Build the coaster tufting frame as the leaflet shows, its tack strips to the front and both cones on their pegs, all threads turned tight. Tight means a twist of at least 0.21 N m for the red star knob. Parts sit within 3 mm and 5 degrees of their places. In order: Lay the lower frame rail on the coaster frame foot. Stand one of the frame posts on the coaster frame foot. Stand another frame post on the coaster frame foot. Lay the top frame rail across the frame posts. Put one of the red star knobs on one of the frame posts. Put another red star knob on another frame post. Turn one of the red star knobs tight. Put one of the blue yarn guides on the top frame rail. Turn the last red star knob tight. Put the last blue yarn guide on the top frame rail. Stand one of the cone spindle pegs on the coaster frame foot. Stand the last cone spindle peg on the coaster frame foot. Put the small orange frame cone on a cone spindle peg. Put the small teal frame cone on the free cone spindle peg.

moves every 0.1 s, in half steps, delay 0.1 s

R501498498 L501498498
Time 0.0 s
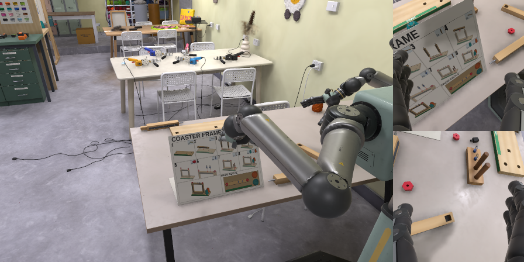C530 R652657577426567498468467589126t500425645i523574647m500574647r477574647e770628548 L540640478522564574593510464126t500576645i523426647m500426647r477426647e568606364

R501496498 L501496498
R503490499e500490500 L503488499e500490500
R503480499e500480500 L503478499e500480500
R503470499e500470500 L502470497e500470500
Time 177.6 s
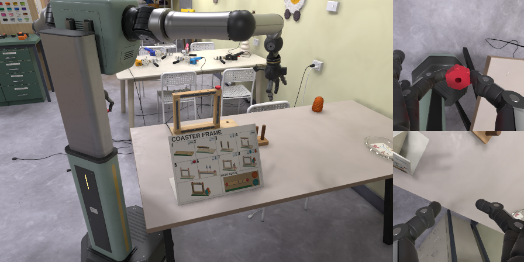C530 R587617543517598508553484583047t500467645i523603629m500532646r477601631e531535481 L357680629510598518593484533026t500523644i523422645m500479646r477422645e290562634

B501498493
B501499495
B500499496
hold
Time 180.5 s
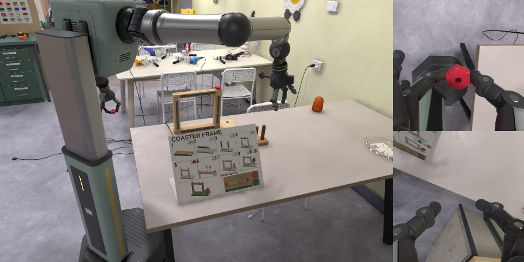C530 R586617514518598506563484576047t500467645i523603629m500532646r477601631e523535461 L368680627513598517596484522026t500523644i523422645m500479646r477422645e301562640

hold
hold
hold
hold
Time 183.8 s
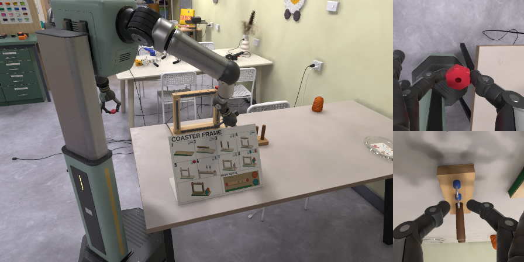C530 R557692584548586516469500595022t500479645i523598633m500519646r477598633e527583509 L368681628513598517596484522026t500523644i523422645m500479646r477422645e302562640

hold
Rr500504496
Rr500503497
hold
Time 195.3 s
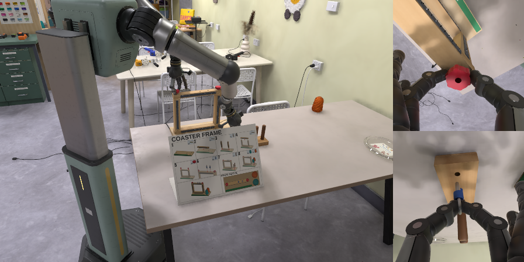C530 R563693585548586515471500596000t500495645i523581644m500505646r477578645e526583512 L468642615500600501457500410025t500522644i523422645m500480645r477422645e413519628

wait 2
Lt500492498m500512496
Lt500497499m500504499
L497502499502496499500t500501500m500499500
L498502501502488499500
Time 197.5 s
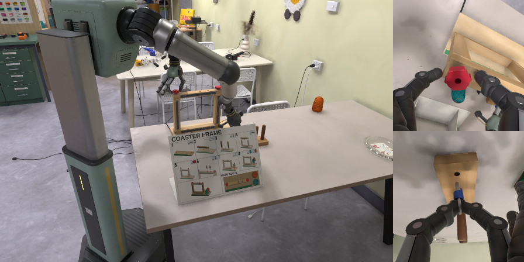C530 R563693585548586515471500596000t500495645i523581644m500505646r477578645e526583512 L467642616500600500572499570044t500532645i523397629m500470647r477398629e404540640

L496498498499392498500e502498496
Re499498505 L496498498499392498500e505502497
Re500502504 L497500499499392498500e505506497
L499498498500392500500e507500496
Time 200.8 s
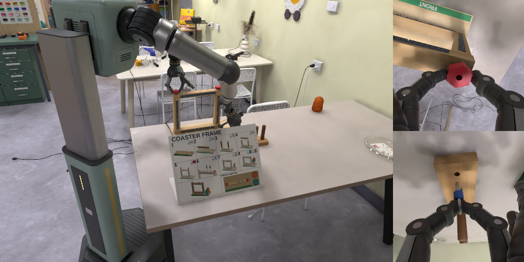C530 R563693585548586515471500596000t500495645i523581644m500505646r477578645e526583512 L467642615500600499409500460027t500524644i523402633m500479646r477402633e404542640

L496498498501612502500t500489496i500506505m500517494r500507505e513464490
L496498498501614502500t500489497i500507504r500507505
L495498499501614502500i500505504r500507504
L495498499500612500500r500507504e513468486
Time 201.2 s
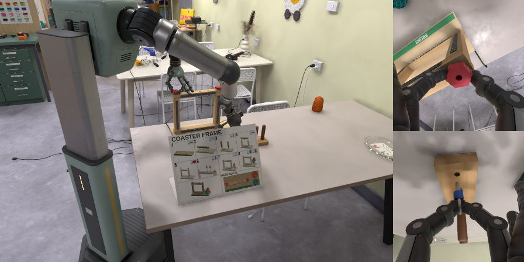C530 R563693585548586515471500596000t500495645i523581644m500505646r477578645e526583512 L467642615499600499409500542026t500523644i523411640m500479646r477410639e406535638

L495498499500614500500
L493498500501614502500r500506503e516466479
L493498500501612502500
L493498500501614502500r500505502
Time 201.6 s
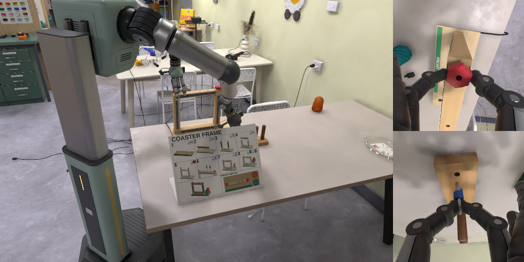C530 R563693585548586515471500596000t500495645i523581644m500505646r477578645e526583512 L467641615499600500472500596026t500523645i523413642m500479646r477417643e409528635

L493498500501614502500r500504502e510480485
L493498500500612500500e504496495
L493498500500614500500e502502499
L494498501503614501500e504498495
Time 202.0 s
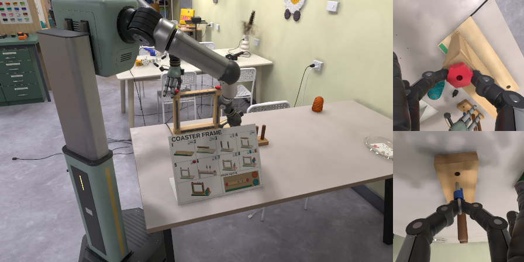C530 R563693585548586515471500596000t500495645i523581644m500505646r477578645e526583512 L467641615499600500554500584026t500523645i523413642m500480646r477421645e410523632

L496498500503614501500e502504499
L496498500501614502500
L496498500500614500500e502496496
L497498499500614500500e502502499
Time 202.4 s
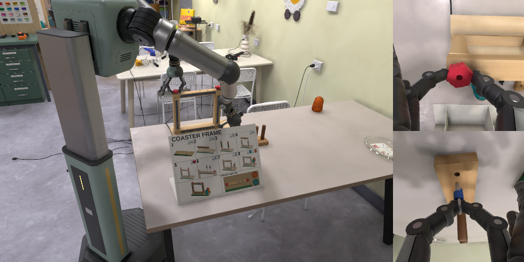C530 R563693585548586515471500596000t500495645i523581644m500505646r477578645e526583512 L466641615500600501599500515026t500523645i523413642m500480646r477422645e410522631

L497500499500614500500e502500499
L498498501501612502500e502502499
L498498501501616502500e502502499
L497500499500612500500e502498496
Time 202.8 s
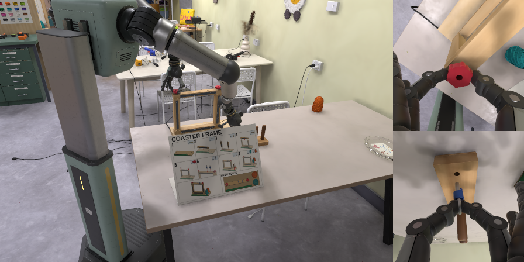C530 R563693585548586515471500596000t500495645i523581644m500505646r477578645e526583512 L467642615501600501575500434026t500523645i523413642m500480646r477422645e410521632

L497498499500612500500e500500500
L497498499501614502500
L498500501503614501500
L497498499502588499500
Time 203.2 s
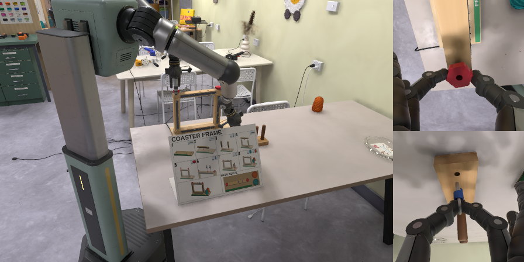C530 R563693585548586515471500596000t500495645i523581644m500505646r477578645e526583512 L467642615501600500499500400026t500523645i523413642m500480646r477422645e411520631

L497498499500542500500
hold
hold
Lt500491497m500512496e498514508
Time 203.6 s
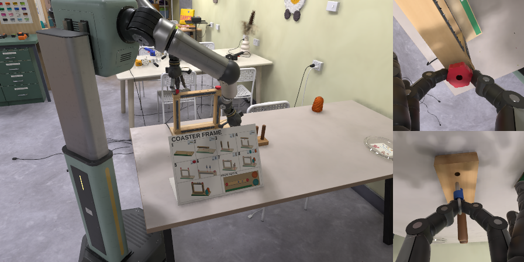C530 R563693585548586515471500596000t500495645i523581644m500505646r477578645e526583512 L467642615501600500470500404026t500523645i523413642m500480646r477422645e412517628

Lt500497499i500499500m500504499
Lt500501500m500499500e496514509
L497498499500490500500
L497500499500452500500t500501500
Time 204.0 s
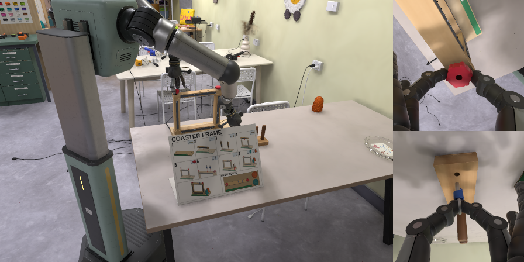C530 R563693585548586515471500596000t500495645i523581644m500505646r477578645e526583512 L467642615501600500472500404029t500525645i523413642m500478646r477422645e411519630

L496498498499410498500t500501500i500502501m500499500
L495498499499392498500t500503500i500501501m500497500r500498499
L496500500499388498500t500507500i500494496m500493500r500491495
L497500499500386500500t500506500i500489492m500493500r500486492
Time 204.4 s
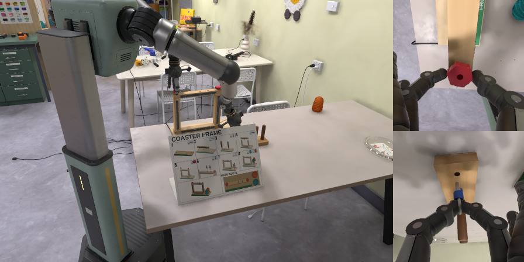C530 R563693585548586515471500596000t500495645i523581644m500505646r477578645e526583512 L467642615501600500536499407033t500527645i523413642m500476646r477421645e409524634

L496498498500386500500i500493495r500486492
L496498498501386497500i500489491r500487491
L496498498501388497500r500489492e497528506
L496498498499388498500r500492493
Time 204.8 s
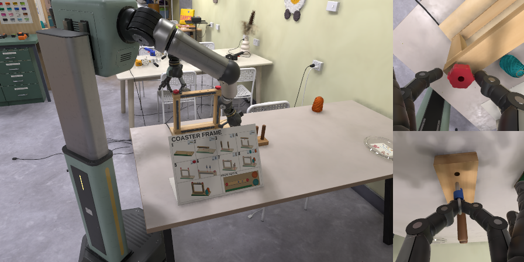C530 R563693585548586515471500596000t500495645i523581644m500505646r477578645e526583512 L467642615501600501595499467044t500532645i523405636m500470646r477405635e406532638

L496498498499388498500i500493494
L497498499500386500500
L499498498500388500500r500496496e505518497
L499500498499386498500r500496496e506498494
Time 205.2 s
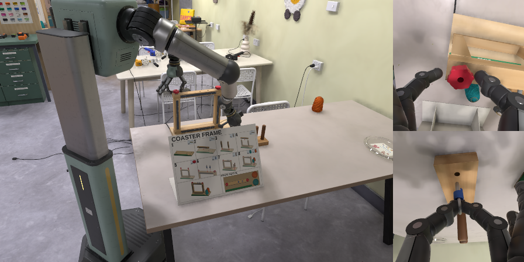C530 R563693585548586515471500596000t500495645i523581644m500505646r477578645e526583512 L467642615500600501587499549044t500532645i523400632m500470646r477402633e405539639

Re499500505 L497498499499386498500e504496495
Re499504505 L497496499499386498500i500498498e504498495
Re499504503 L496498498499388498500e503506498
Re499502503 L497498499499388498500e503506498
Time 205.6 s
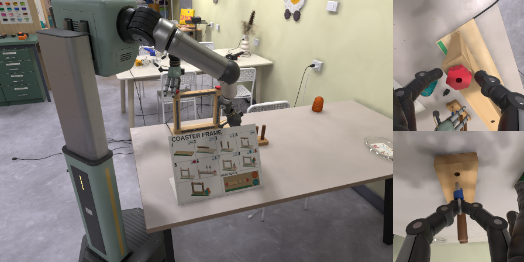C530 R563693585548586515471500596000t500495645i523581644m500505646r477578645e526583512 L467642615500600501520499598044t500532645i523399631m500470646r477402633e405539639

L498500501499386498500r500496496e502502499
Re499502505 L498498501499388498500e502504499
Re499502505 L497498499499388498500e503500498
Re499502505 L496498498499388498500i500497497r500494494e500506500
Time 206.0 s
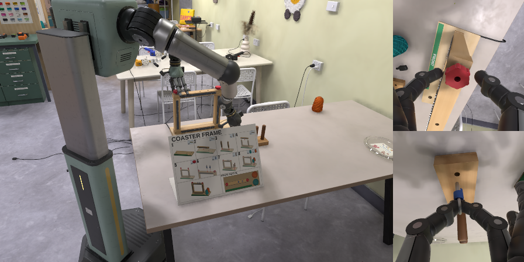C530 R563693585548586515471500596000t500495645i523581644m500505646r477578645e526583512 L467642615500600500439500579044t500532645i523399631m500470646r477402633e405539639

Re499502505 L496498498499388498500e500504500
L496498500499386498500r500496496e499504503
Re499500505 L497498502499388498500r500496496e500500500
L496500500499388498500
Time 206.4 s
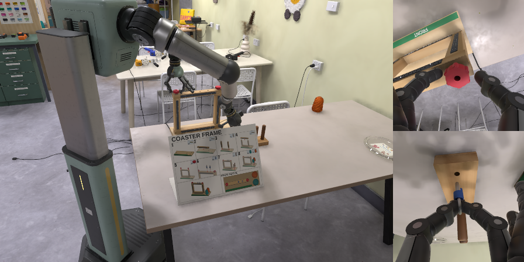C530 R563693585548586515471500596000t500495645i523581644m500505646r477578645e526583512 L467641615500600499400500506044t500532645i523399631m500470646r477401633e405540639

L496500500499394498500r500496496e496522505
L496498500500434500500
L497498499500478500500
hold
